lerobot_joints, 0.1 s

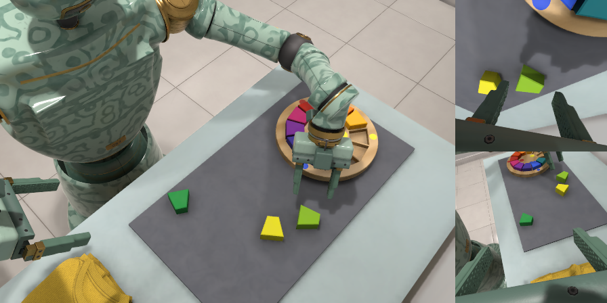R joints 72 54 -12 124 -100 112 -57, 445 -187 1012, 8 77 -63, 100 -6 5, 110. L joints 75 44 -38 101 109 -113 -150, 623 231 843, 29 -34 -90, 75 66 0, 60. Torso joints 141. Base. Camera 825 -171 1600, -43 36 -83, 64 77 0
{"right_j1.pos": 71.7, "right_j2.pos": 53.8, "right_j3.pos": -12.1, "right_j4.pos": 124.1, "right_j5.pos": -99.7, "right_j6.pos": 111.5, "right_j7.pos": -56.6, "right_grip.pos": 100, "left_j1.pos": 74.8, "left_j2.pos": 44.0, "left_j3.pos": -37.8, "left_j4.pos": 100.8, "left_j5.pos": 109.4, "left_j6.pos": -113.0, "left_j7.pos": -150.3, "left_grip.pos": 54, "t1.pos": 141.0, "forward.pos": 0.0, "left.pos": 0.0, "turn_left.pos": 0.0}

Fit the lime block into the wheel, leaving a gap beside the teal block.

{"right_j1.pos": 71.7, "right_j2.pos": 53.7, "right_j3.pos": -12.1, "right_j4.pos": 124.1, "right_j5.pos": -99.6, "right_j6.pos": 111.5, "right_j7.pos": -56.5, "right_grip.pos": 100, "left_j1.pos": 76.2, "left_j2.pos": 40.5, "left_j3.pos": -38.2, "left_j4.pos": 95.7, "left_j5.pos": 109.6, "left_j6.pos": -113.8, "left_j7.pos": -156.4, "left_grip.pos": 54, "t1.pos": 141.0, "forward.pos": 0.0, "left.pos": 0.0, "turn_left.pos": 0.0}
